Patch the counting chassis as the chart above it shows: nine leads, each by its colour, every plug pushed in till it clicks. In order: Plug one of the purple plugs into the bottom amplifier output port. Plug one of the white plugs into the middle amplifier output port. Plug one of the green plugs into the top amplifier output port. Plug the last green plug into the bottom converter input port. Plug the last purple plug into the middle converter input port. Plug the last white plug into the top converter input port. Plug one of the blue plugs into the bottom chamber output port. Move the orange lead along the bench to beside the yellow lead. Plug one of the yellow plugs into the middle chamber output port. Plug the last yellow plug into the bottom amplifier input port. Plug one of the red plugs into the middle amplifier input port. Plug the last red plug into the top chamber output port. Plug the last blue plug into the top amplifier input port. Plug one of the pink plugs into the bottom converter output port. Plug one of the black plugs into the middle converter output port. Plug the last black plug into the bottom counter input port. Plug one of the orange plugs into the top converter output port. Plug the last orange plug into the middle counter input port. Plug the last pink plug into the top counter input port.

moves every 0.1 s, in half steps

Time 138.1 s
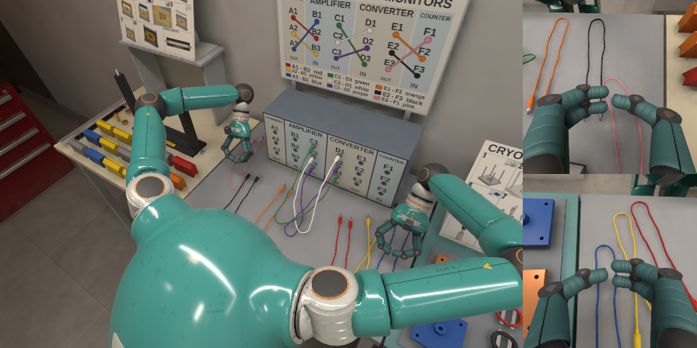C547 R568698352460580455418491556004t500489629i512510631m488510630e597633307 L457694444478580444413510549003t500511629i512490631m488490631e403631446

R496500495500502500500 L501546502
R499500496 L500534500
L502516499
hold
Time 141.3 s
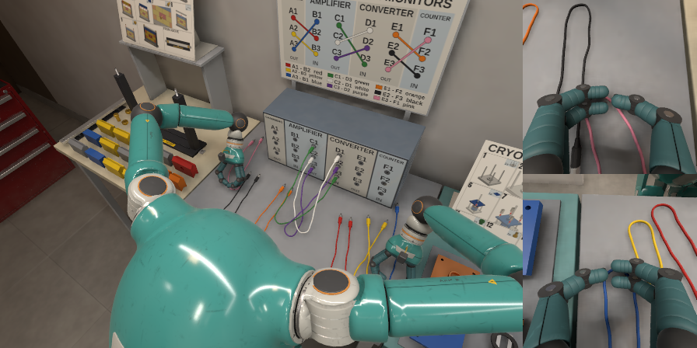C547 R563713337458578454418490557003t500489629i512510631m488509629e597637298 L447713433475578442414510550003t500511629i512490631m488491630e397639445

R487496474m500502503 L479498481
R486494473 L473496476m500498503
R486494473 L470494472
R487494474m500500499 L469492474m500499501
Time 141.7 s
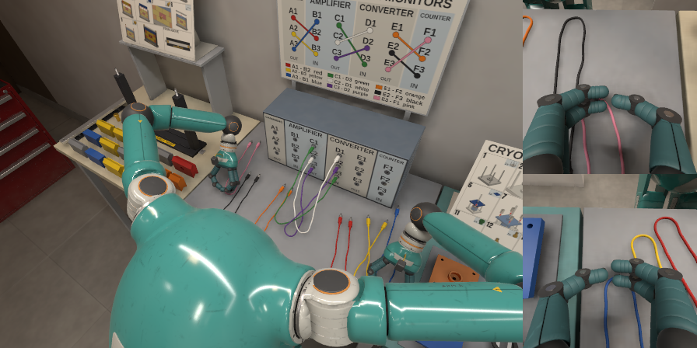C547 R560711331458578453418490557004t500489629i512510631m488510632e597635293 L441712428475578442414509550004t500511629i512490631m488489633e392637443

R484496474 L468494469m500501499
R482500471 L463498463m500501498
R481502469 L460500460
R482504468 L462502459
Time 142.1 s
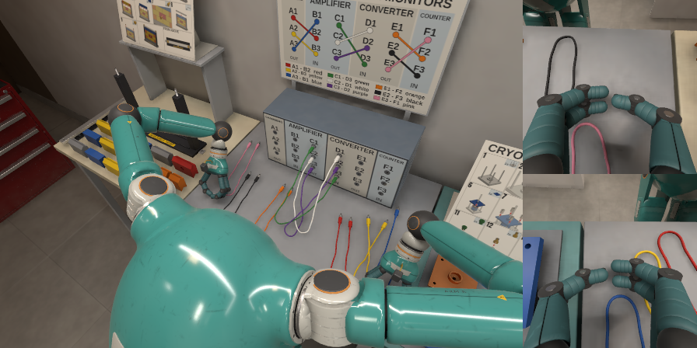C547 R556712325458578453418490557004t500489629i512510631m488510631e596633288 L433712420475578442414509550003t500511629i512490631m488490631e383634439

R481504469 L462504459
R481502469 L460504460
R481502469 L460502460
R482502468 L462502459
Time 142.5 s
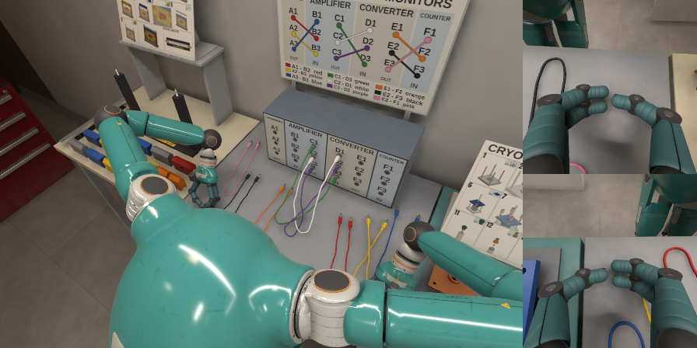C547 R552712318459578453418491557004t500489629i512510631m488510631e595632283 L425713411475578442414509550003t500511629i512490631m488490631e376632435

R482502471 L463504460
R482502471 L463504460
R483502472 L463504463
R486502476 L469504468
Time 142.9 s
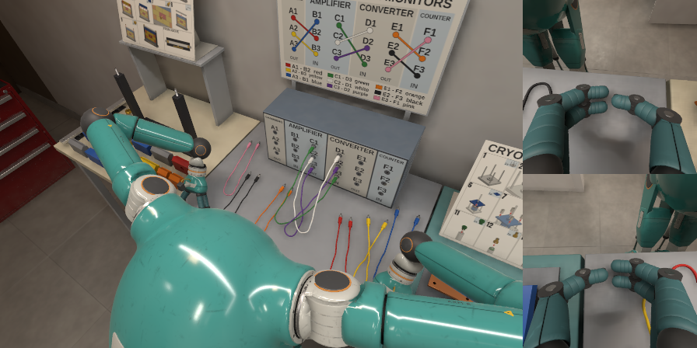C547 R549713313459578453418491557004t500489629i512510631m488510630e593630279 L418713403475578442414509550003t500511629i512490631m488490631e369629430

R491504482 L479502476
R495502491 L487502487
hold
Rm500501502 L499504498
Lm500499502
hold
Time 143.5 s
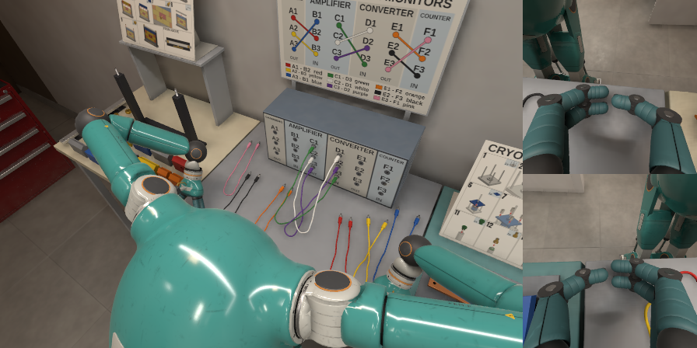C547 R547713311458578453418490557003t500489629i512510631m488509630e593629277 L415713400476578442414510550003t500511629i512490631m488491629e367628427

L499498498m500498503
Rm500502502 L499492498
R499498498 L500484500m500498503
R499492498 L501478502m500500501
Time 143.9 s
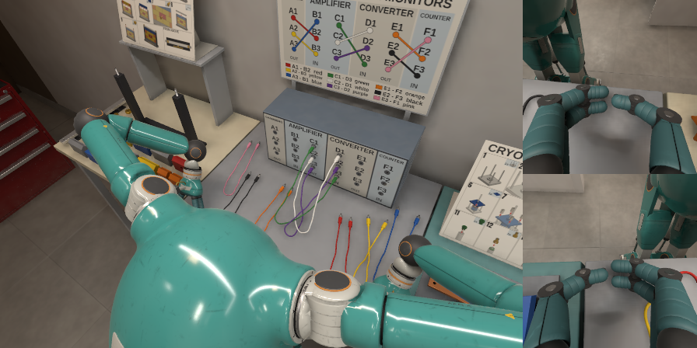C547 R547713310458578453418490557004t500489629i512510631m488510630e593629277 L415712400475578442414509550004t500511629i512490631m488489632e366627427

R500478500m500502502 L501480502m500501499
R501460502m500500499 L500486500
R503440500m500499499 L500492500
R503422500 L501496502
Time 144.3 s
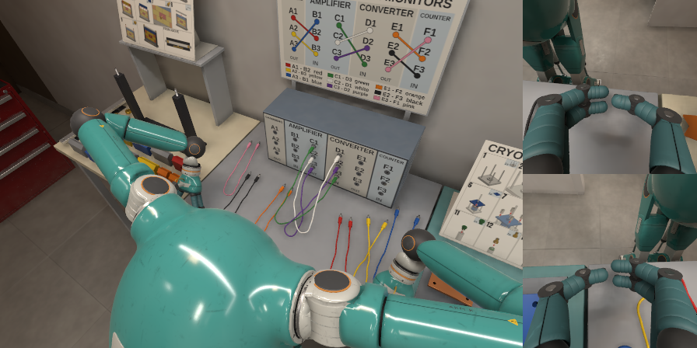C547 R547704310459578453418491557004t500489629i512510631m488511631e591625274 L415708400475578442414509550003t500511629i512490631m488490631e365626426

R503418508 L506498508
R509428518 L518498519
R519448533 L536496535
R528474552 L554494552
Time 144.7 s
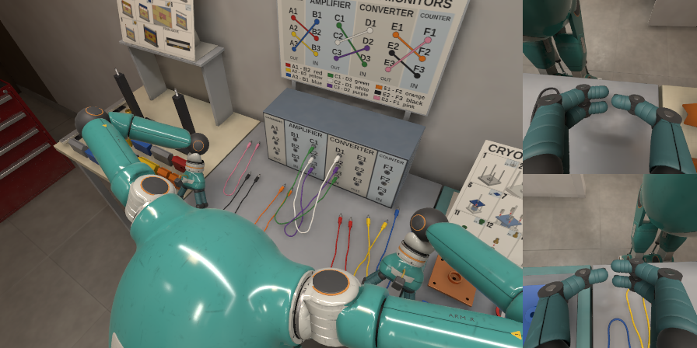C547 R549690313459578454418491557004t500489629i512510631m488510631e589622272 L418708403475578442414509550003t500511629i512490631m488490631e368628429

R533498563 L565492566
R536516568 L572492571
R538530570 L573492572e565520540
R536540568e519530569 L572494571502498499500e568516538
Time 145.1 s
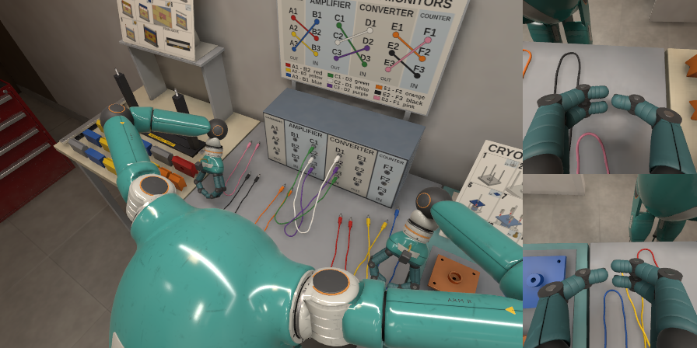C547 R557691329458578453418490557004t500489629i512510631m488510631e594628285 L434706419475577442414510549003t500511629i512490631m488490631e381633438

R535546567 L570494569e566518532
R533546563 L565494566e565516527
R527540553 L555494556
R519528536 L537496537
